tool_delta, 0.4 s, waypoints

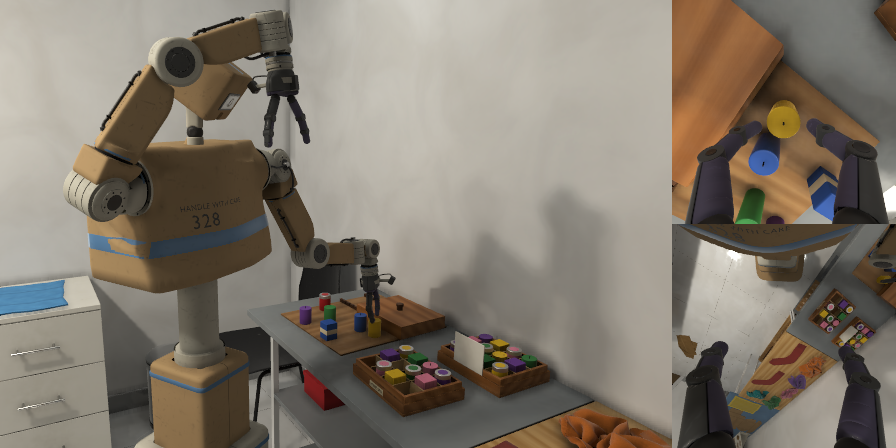R -105 72 1244, 12 99 -7, 50 0 87, 126, tips 0 -74 146, 0 74 147. L 141 700 1803, 13 99 -4, -31 0 -95, 52, tips 0 35 146, 0 -34 147. Base. Camera 781, 0 21 98, 100 -1 0

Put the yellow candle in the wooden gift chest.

R500500500 L497500516500500500501t500500500i500500500 B500500500
